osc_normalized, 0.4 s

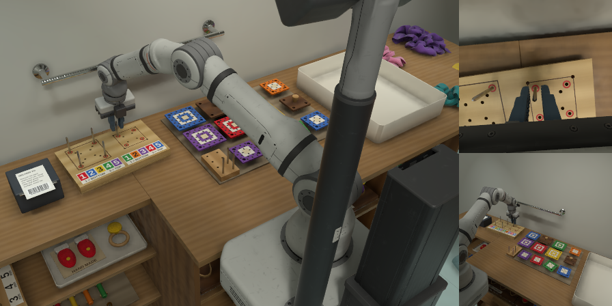R 791 183 72, 20 0 -98, 0 -100 0, 17. Base. Camera -419 578 994, 63 -43 -64, -55 -83 2

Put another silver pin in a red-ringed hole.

[-0.176, -0.137, 0.285, 0.000, 0.000, 0.000, 0.70, 0.000, 0.000, 0.000]
